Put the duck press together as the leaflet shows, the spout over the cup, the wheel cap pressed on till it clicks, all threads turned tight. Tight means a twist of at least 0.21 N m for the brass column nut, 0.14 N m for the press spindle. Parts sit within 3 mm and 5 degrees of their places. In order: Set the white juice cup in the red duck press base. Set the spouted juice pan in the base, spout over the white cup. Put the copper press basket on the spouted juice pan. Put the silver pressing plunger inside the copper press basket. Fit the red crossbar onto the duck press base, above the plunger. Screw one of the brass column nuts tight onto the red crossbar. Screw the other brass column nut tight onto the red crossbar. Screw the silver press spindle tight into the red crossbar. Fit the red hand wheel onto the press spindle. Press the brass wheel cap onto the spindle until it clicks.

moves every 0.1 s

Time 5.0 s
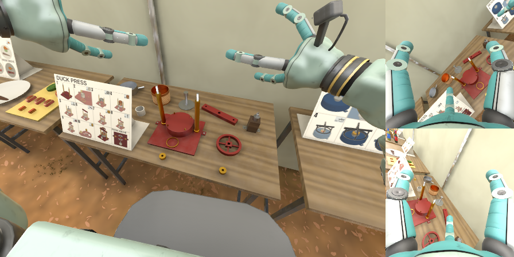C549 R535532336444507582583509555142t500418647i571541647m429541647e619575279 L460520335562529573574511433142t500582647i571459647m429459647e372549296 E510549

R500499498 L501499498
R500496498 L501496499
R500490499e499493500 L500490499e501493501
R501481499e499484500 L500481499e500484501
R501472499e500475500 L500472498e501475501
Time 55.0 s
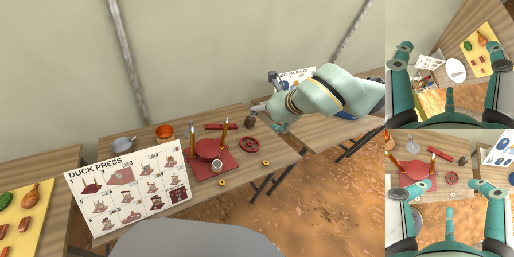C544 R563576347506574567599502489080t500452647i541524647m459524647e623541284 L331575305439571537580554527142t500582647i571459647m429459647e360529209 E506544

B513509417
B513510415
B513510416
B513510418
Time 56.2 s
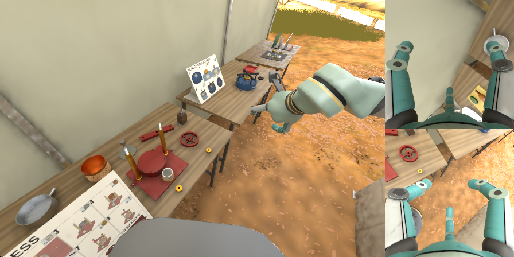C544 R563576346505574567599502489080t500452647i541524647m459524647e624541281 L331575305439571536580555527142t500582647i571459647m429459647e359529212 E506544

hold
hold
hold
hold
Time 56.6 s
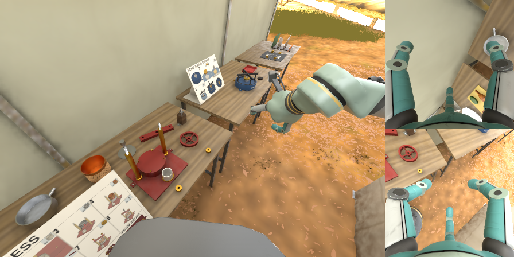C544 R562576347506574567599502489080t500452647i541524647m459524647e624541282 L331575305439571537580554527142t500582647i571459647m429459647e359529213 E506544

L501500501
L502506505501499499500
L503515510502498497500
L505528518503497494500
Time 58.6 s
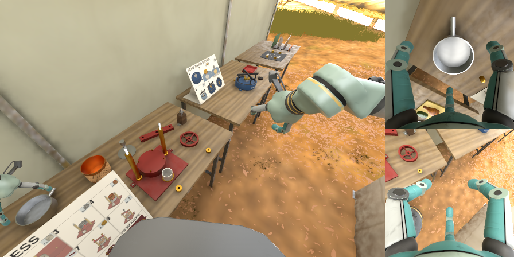C544 R563576346506574567599502489080t500452647i541524647m459524647e624541281 L329655307495600503585503552142t500582647i571459647m429459647e355555251 E506544

L497527486496495493500
L499515492
L500506495
hold
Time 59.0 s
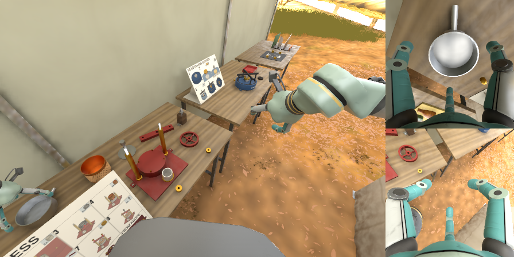C544 R563576346506574567599502489080t500452647i541524647m459524647e624541281 L328661304500600500583500555142t500582647i571459647m429459647e356559254 E506544

hold
hold
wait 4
L503497498
hold
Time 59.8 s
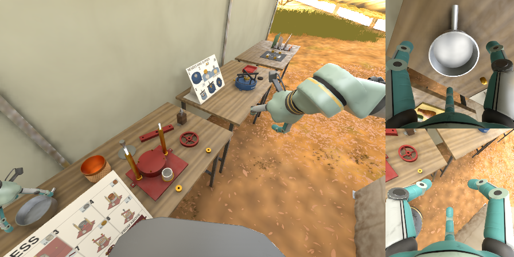C544 R563576346506574567599502489080t500452647i541524647m459524647e624541281 L328661304500600500583500555142t500582647i571459647m429459647e356559254 E506544

hold
hold
hold
L504504498
L507511498
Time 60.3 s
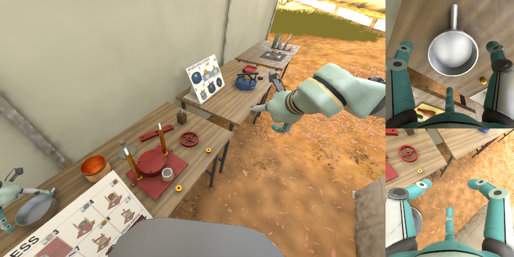C544 R563576346506574567599502489080t500452647i541524647m459524647e624541281 L329661304500600500583500555142t500582647i571459647m429459647e356559254 E506544

L508520498
L506524499
L504524499
L502521499
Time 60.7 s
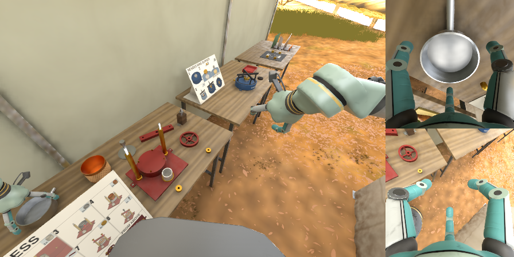C544 R563576346506574567599502489080t500452647i541524647m459524647e624541281 L331668304500600500583500555142t500582647i571459647m429459647e357563257 E506544

L502513499
hold
hold
Lt500496500i496502500m504502500
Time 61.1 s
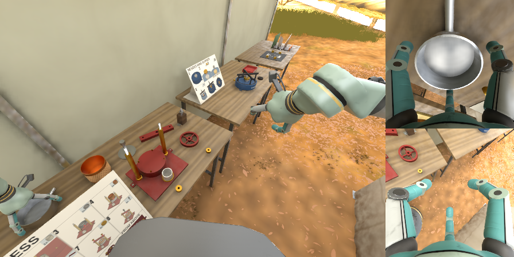C544 R563576346506574567599502489080t500452647i541524647m459524647e624541281 L331672304500600500583500555142t500582647i571459647m429459647e358565259 E506544

Lt500488500i489506500m511506500
Lt500488500i490506500m510506500
Lt500490500i491506500m509506500
Lt500494500i491506500m509506500
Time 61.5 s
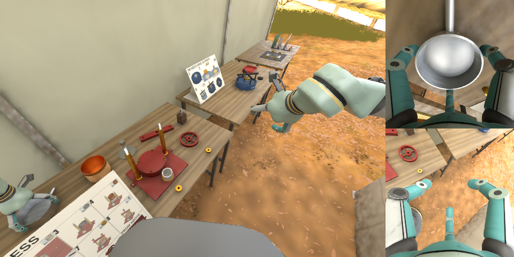C544 R563576346506574567599502489080t500452647i541524647m459524647e624541281 L331672304500600500583500555121t500568647i560466647m441466647e358565259 E506544

Lt500495500i501499500m504502500
Lt500501501i494503501m506503501
L501498499t500489502i477513501m522512501
Lt500476502i461523497m536521497
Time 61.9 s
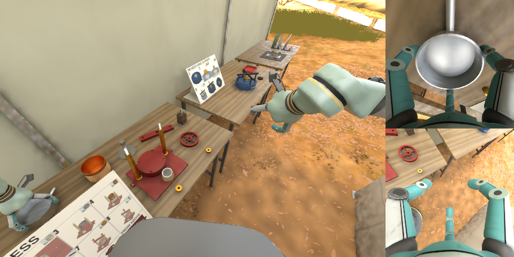C544 R563576346506574567599502489080t500452647i541524647m459524647e624541281 L331672304500600500583500555118t500568647i558467647m443468647e358565259 E506544

Lt500471501i458524495m541522495
Lm540521495
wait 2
L501487499
L501474500500501500500
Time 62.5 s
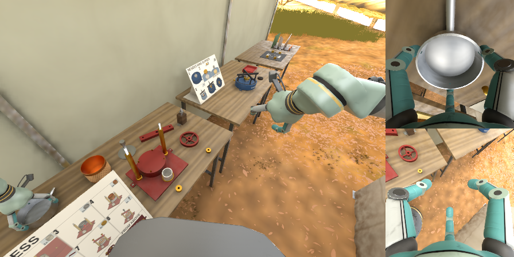C544 R563576346506574567599502489080t500452647i541524647m459524647e624541281 L331671303500600500583500555116t500568648i558467647m444469647e358565258 E506544

L501457509500504500500
L502447519500508500500
L503443531501513500500
L502444538500516500500
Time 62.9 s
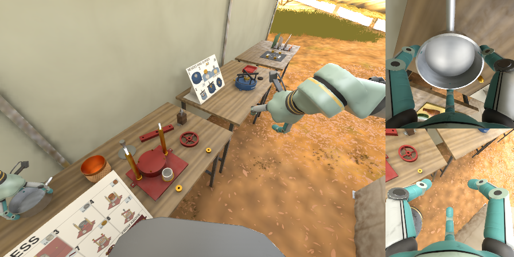C544 R563576346506574567599502489080t500452647i541524647m459524647e625541281 L331654311500600500589500546116t500568648i558467647m443469647e356559255 E506544

L503446543500518500500
L503447545500518500500
L503447546501518500500
L504446545501519500500e511496537
